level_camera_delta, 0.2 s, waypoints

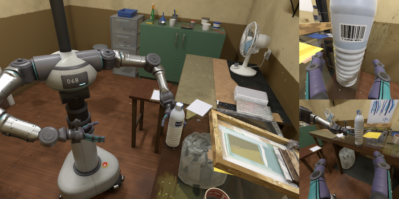R -163 515 537, 88 17 43, 44 0 -90, 83, tips 0 -50 96, 8 49 97, -8 49 97. L 142 548 631, 10 17 -98, -99 1 -10, 83, tips 0 50 95, 8 -52 95, -8 -50 96. Camera 641, 4 55 83, 100 -6 0

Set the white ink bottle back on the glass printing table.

R500500500t500500500i500500500m500500500 L496491535500500500499t500500500i500503501m500500500
